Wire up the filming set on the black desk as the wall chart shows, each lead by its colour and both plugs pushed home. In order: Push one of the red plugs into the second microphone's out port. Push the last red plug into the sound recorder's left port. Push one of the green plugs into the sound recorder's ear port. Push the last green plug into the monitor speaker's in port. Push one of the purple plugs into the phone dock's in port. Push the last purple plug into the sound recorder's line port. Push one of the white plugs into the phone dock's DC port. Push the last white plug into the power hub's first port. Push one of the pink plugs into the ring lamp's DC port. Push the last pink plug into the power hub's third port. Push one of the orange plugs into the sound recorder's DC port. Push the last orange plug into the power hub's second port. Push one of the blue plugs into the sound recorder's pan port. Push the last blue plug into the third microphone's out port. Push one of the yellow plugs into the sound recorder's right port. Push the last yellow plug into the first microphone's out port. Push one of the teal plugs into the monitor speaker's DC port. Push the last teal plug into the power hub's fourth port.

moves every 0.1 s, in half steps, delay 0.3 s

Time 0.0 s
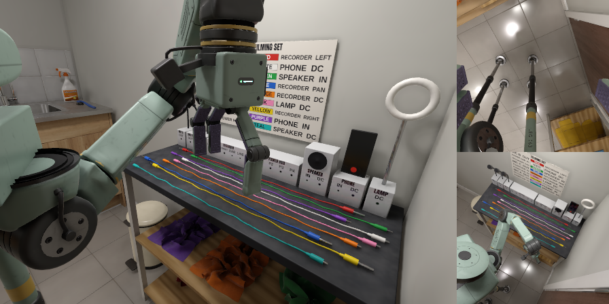C522 R500536317500600500546500411120e466519389

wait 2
R497502497498500501500
R494504492494498502500
R490508485489496506500e492504506
R485510479484496508500e489504509
R481512471480494511500e486506511
R478510467477492513500e485508513
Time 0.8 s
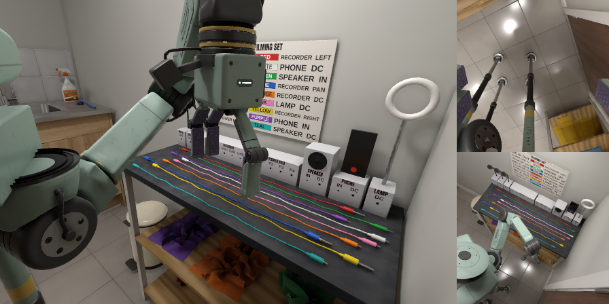C522 R499537316499600497547498412120e466519389

R473510460473490517500e481512515
R468506454468488521500e480514519
R465500448463484525500e477516522
R464492444460480527500e475518523
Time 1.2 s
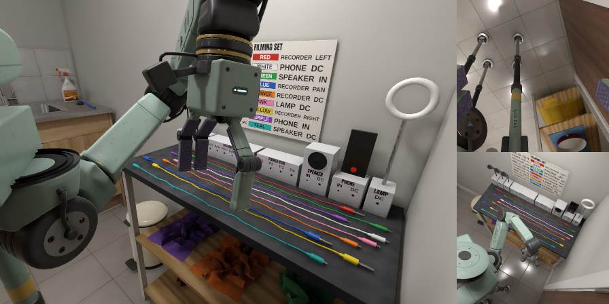C522 R496539311492599485551491414120e463520391

R465482441456476531500e471522524
R466470440452472537500e466524525
R473456442450468543500e462526526
R480444444448464548500e461526525
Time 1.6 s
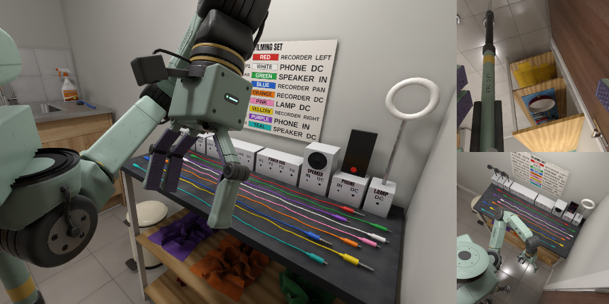C522 R487538299478587456565479427120e459523395

R492430450445458553500e456528526
R507420458445454559500e452530527
R527412473444452564500e449530523
R548412489443450570500e448534522
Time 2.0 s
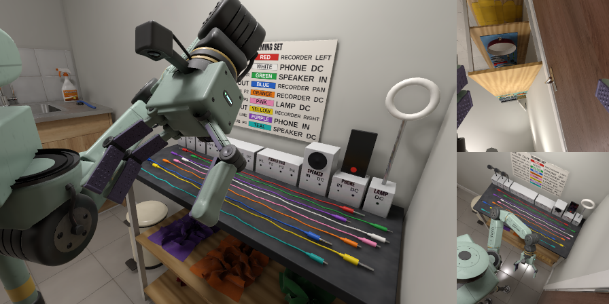C522 R482529287470558424586482453120e451527400

R569412508443446575500e444538523
R585422528444444580500e443536519
R601432547442444587500e440530515
R605446559444448593500e445520509
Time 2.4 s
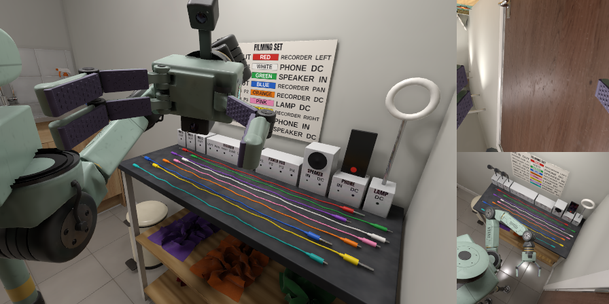C522 R489511282486512402598515488120e441532405

R607454564442454602500e453506503
R599464564440460609500e463498499
R588478560435464613500e471488496
R575494557432466613500e476482493
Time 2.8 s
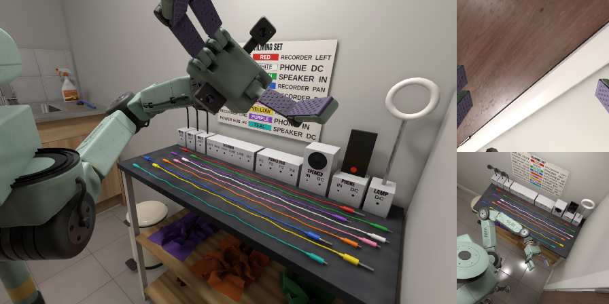C522 R510498291529477407570571505120e429537407

R561516559436468607500e481484492
R548526564438464595500e488492495
R529540567446462583500e489498496
R514546574453460575500e487506500
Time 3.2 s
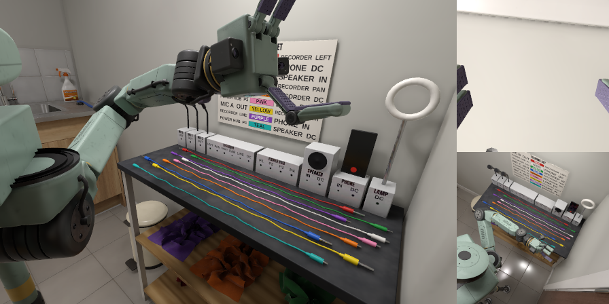C522 R527495303569480430501596473120e422533406

R505558584459458570500e483506501
R500576601459454570500e476506499
R494598622459446570500e465506498
R483618643459438573500e457504494
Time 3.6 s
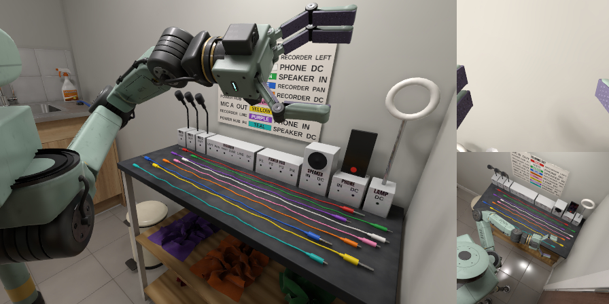C522 R532503318589506456463567435120e419533405

R465630659456430575500e448502491
R443636661456424575500e446500488
R418632653458420571500e445498483
R399622635462420567500e448498484
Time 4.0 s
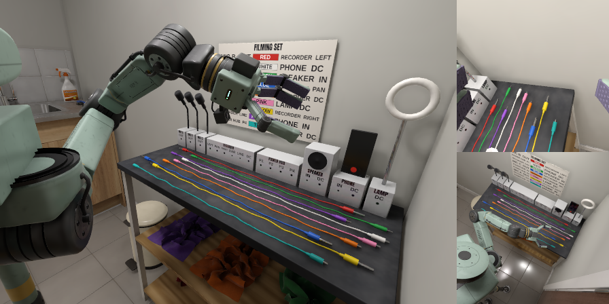C522 R530525345589543485473524407120e412535405

R385604612466426562500e452498483
R376590594470428558500e454496481
R373574579475434554500e455496480
R374558567479442551500e458498480
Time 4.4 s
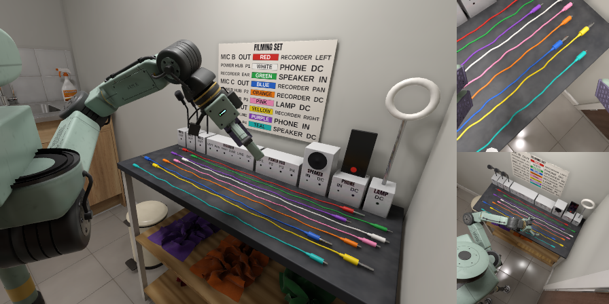C522 R512551374560580508524492403120e400537403

R377542568484454544500
R399520570493472532500
R434504565500494518500e466498481
R471494553505508506500e476496486
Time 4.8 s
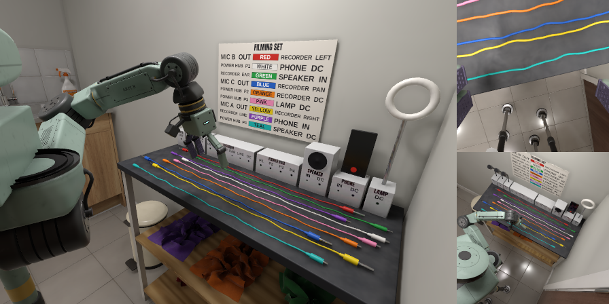C522 R489565388527596510563491423120e390538399

R489490540507512499500e484496490
R495490532507512496500e488498492
R499492524507510496500e491502495
R500494518506508498500e491500495
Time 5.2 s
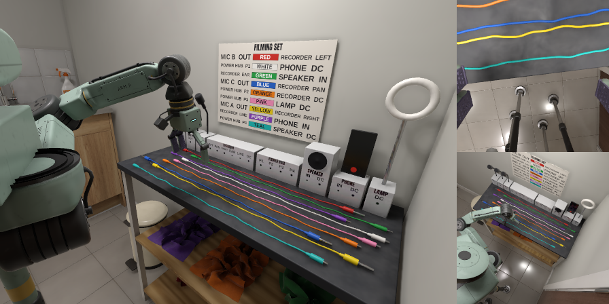C522 R474566402513599510569498428120e382539395

R499496511503506497500
R499498506
hold
hold
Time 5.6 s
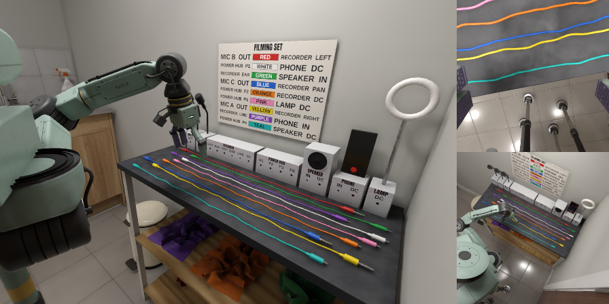C522 R473565406515598513564500424120e380539394

hold
B501499502
B506497512
B514493527
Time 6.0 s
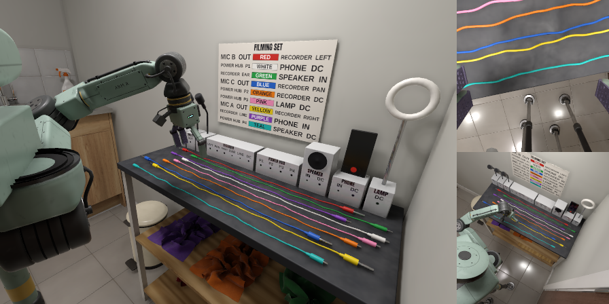C522 R473565407516598513563500423120e380539394

R501500502 B523490543
B530487556
B534485565
B536484570
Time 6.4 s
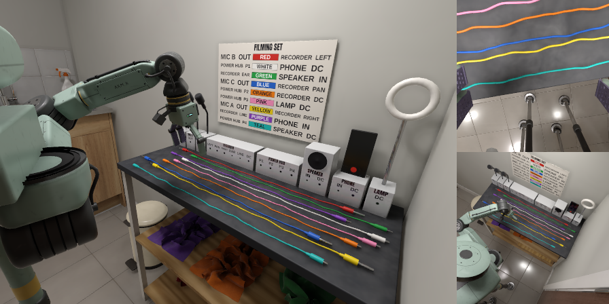C522 R471565412516598514567500426120e379539394

B537484571
B534485565
B530487557
B524489546
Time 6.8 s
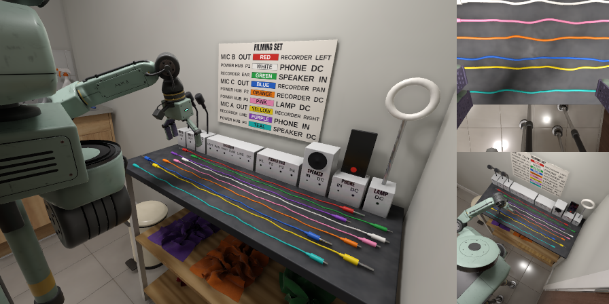C522 R463565429513598516580500440120e376539394

B515492530
B507496515
hold
hold
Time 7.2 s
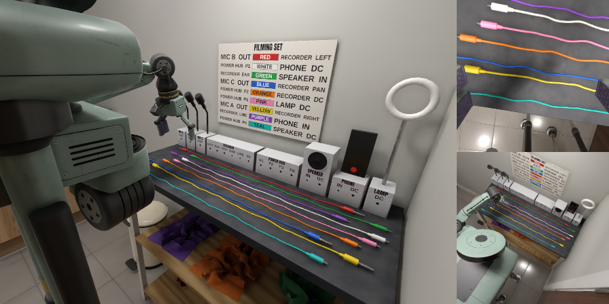C522 R455565441510598518588499452120e374539394

hold
hold
hold
E499500
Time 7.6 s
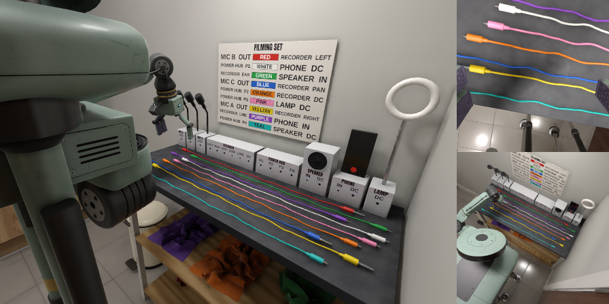C522 R453565443510598518589499455120e373539393

E486497
E460490
E431483
E416479
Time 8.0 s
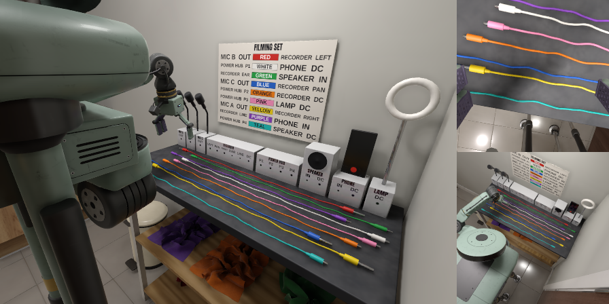C522 R453565443510598518589500455120e373539393

E423481
E448488
hold
hold
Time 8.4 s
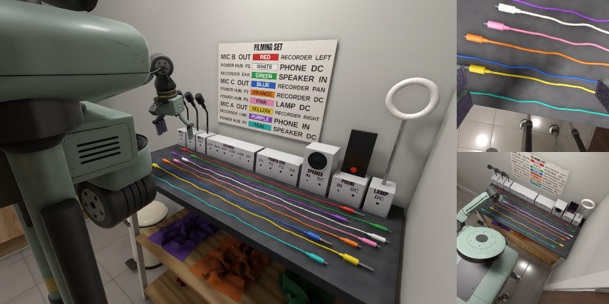C522 R453565443510598518589500455120e373539393

hold
hold
hold
hold
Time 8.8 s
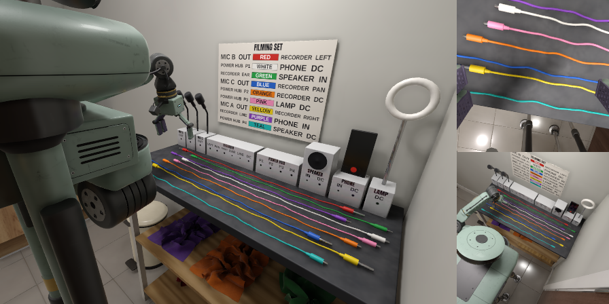C522 R453565443510598518589500455120e373539393

R499502506499494498460
R499506514499486498460
R499510524497478497460
R497512531498470494460
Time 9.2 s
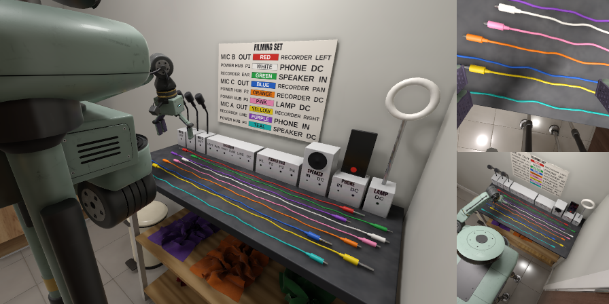C522 R453565443510598518589500455120e373539393

R498514535498466494460
R497514538498464494460e508490507
R497514538498464494460e511486507
R497514538498464494460
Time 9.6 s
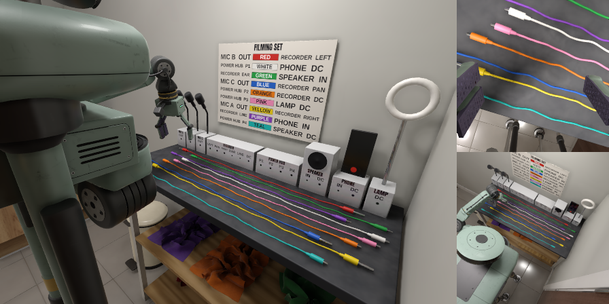C522 R453567448510598518596496472097e374539394

R496514537498464494460
R497512538498464494460
R498514535498464494465
R499514537498464494500
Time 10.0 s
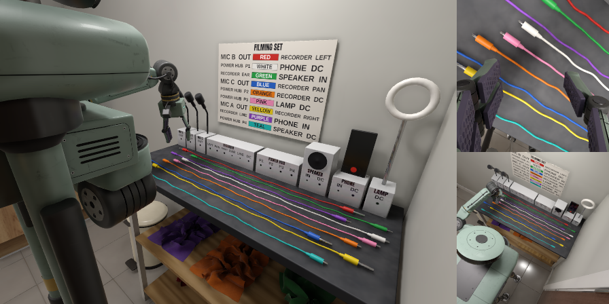C522 R452570457509598518600492498060e376537396

R497514538498464494500e512492511
R497514538498464494500
R496514537496464495500
R496516537496464495500
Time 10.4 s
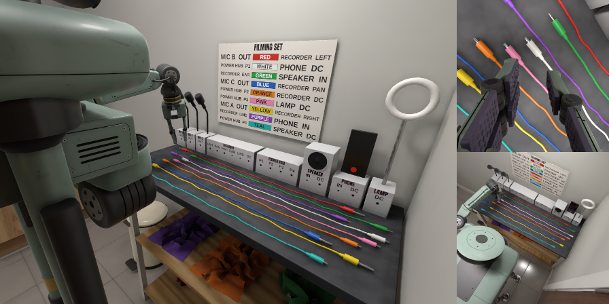C522 R452573464508598518596488524024e378537399

R497514538498464494500
R497516541498462494500
R496522549498464494500e519502521
R495532561499466496500e523506525
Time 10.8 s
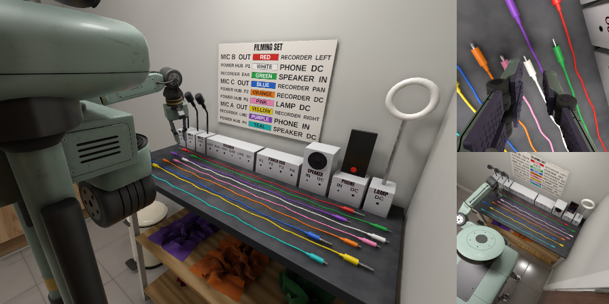C522 R451576472507598517586485549021e381536402

R494536566499472496500e524514530
R495536561500480497500e524516530
R497526544500488497500
R499514524
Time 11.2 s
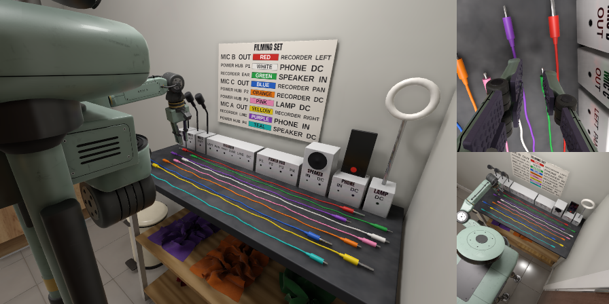C522 R450580482506598517572484567021e385537407

R500504510
R500502503501500502500
hold
hold
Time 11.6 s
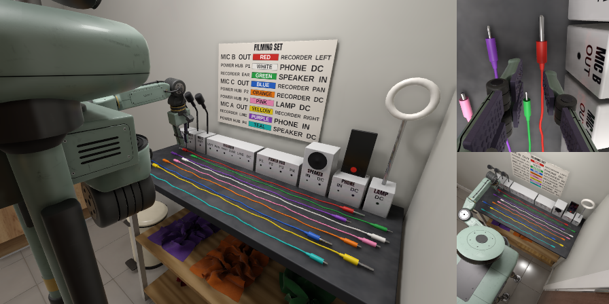C522 R450586491507598517565483574021e389540412

R503510507500496500500
R505524516500494500500
R508534519500494500500
R505536516500494500500
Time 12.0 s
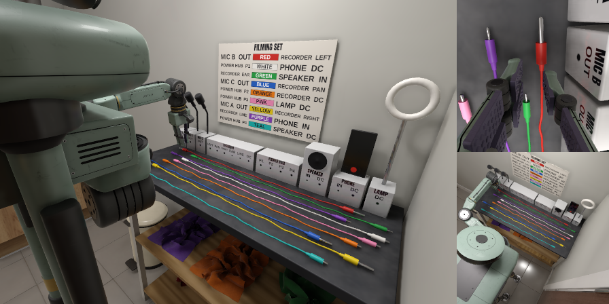C522 R449586491506598518564483575021e389540412

R503534513
R502530509
R501524504e498508501
R501516502e500500500
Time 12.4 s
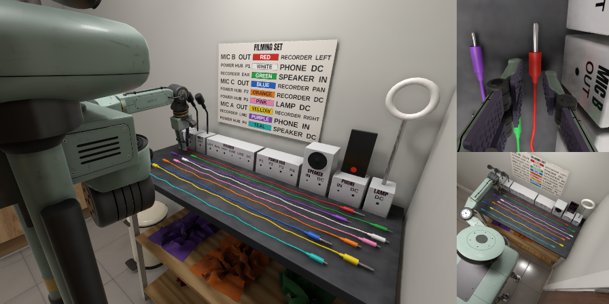C522 R451592495505598517561483577021e391543415

R501508502
hold
hold
R501508502502500499479
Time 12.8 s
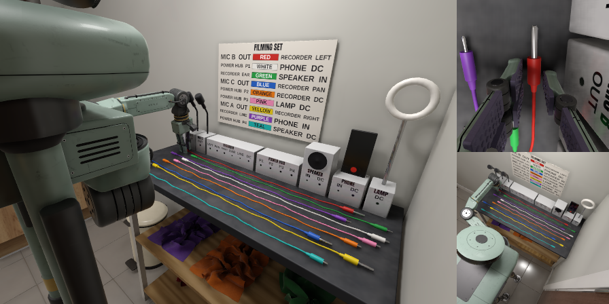C522 R451597496505598518561483577020e391545415

hold
hold
hold
hold
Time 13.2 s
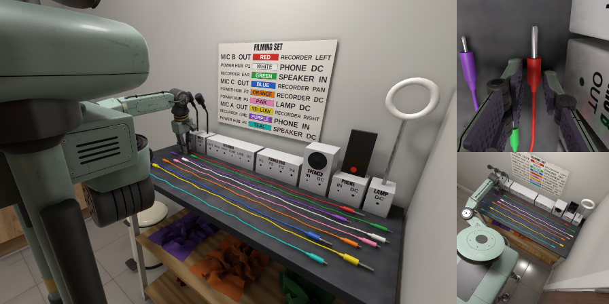C522 R451597496505598517561483577020e391545415

hold
hold
hold
R499488498
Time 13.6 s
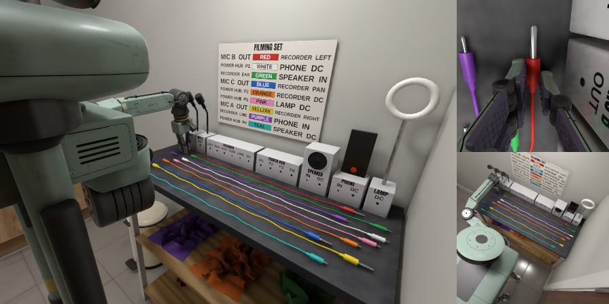C522 R451597496506598518561483577013e391545415

R498468494500502500500
R494448489500512497500
R490440488501524492500
R487446487501532489500e479494481
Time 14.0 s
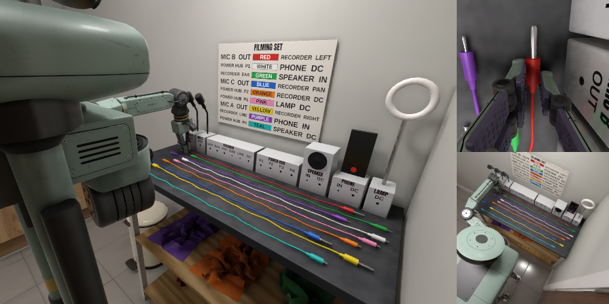C522 R451596496506598518561482577012e391545415

R486456489501534489500
R487460487501536489500
R486462489501536489500
R487462487500536487500
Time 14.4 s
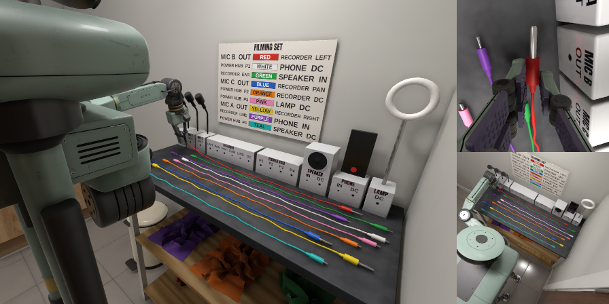C522 R449585494513598517571479568012e388543412

R487462487500536487500
R487466490501536489500e496506498
R487470490501536489500e497500497
R490480490501536489500e501510504
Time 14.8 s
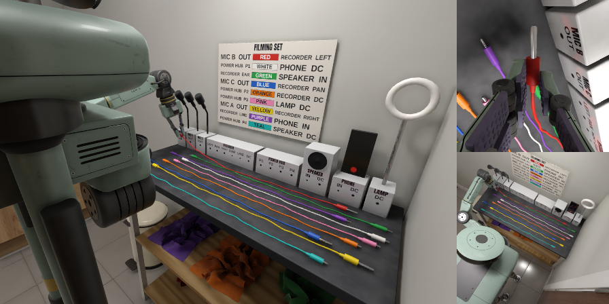C522 R446576491527596512585470544012e385545410

R491490492501536489500e501516504
R491506495501536489500
R492516496501536489500
R493522498501534489500
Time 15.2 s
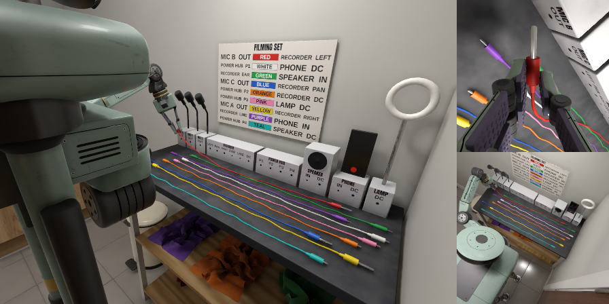C522 R443570488537593505590463520012e384546410

R493524498501536489500
R492524496501536489500
R493526498501536489500
R493526498501534489500e513518513
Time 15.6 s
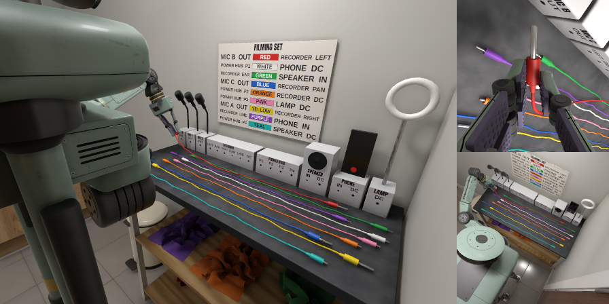C522 R442574488545589495589455496012e385552412

R493526498500536490500e516504510
R492526496500536490500e516494510
R494526499501534489500e517496512
R499534508502530490500e525496521
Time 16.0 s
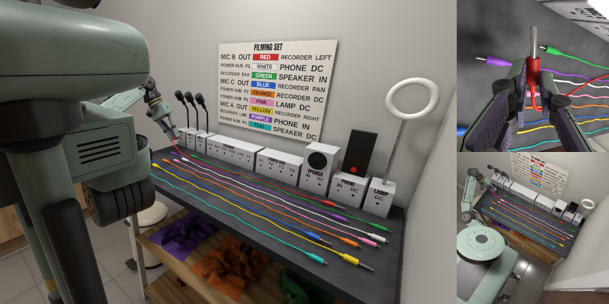C522 R440579487550585483581447473012e387557415

R503540516502526493500e532502523
R505532516502516496500e528508521
R504520512502508499500
hold
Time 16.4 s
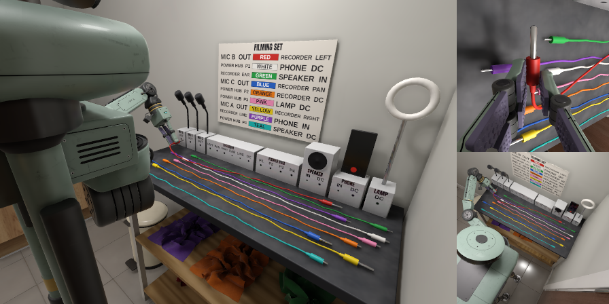C522 R439586488551581472568442455012e392557418

R501502502
hold
hold
R509500511
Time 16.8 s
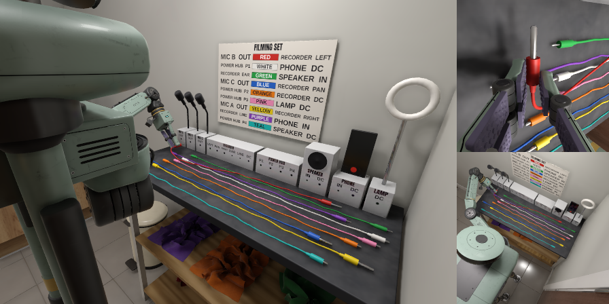C522 R440589490550581469564441451012e396558421

R518500522
R521500526
R516500523
R514498517500500500500
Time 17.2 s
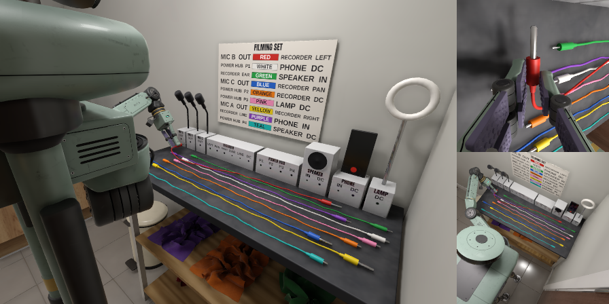C522 R441589491550581470564441451012e397558422

R511500514
R513500516
R515500519
R517500525
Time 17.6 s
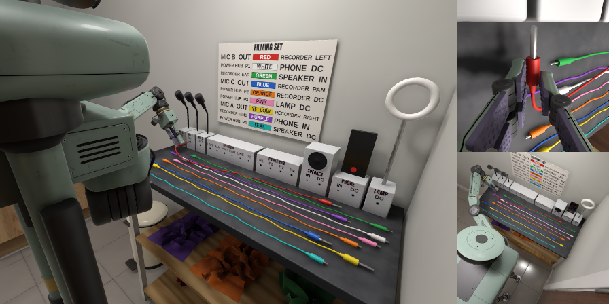C522 R445589496550581469564441451012e404557426

R519500523
R520500525
R521500526
R521500526
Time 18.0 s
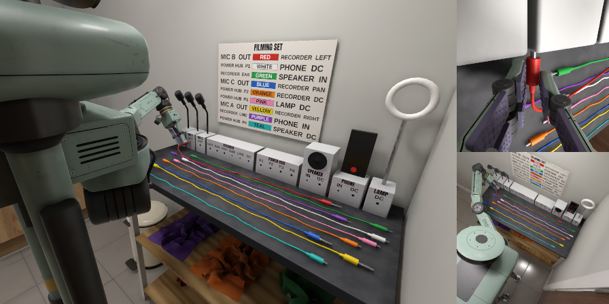C522 R447589499550581468564441451012e412556429

R519500523
R503500507
R497500497
R497500497
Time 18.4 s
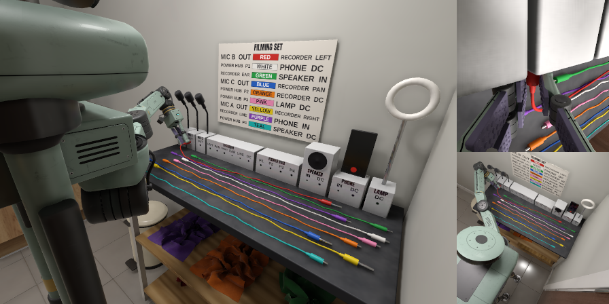C522 R450589502550581467564441451012e422554433

hold
hold
R497498497500500500510
R497498497500500500509
